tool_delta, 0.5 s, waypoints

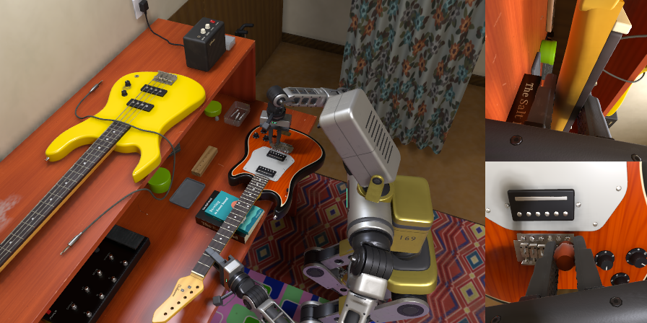R 87 1269 1294, -2 100 -5, -97 -1 25, 17. L -140 1283 800, -68 1 73, 3 -100 5, 22. Base. Camera 1368, -2 73 68, 100 3 0

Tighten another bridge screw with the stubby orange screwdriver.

R497496500500500363493 L500496500500500499478 B500500500
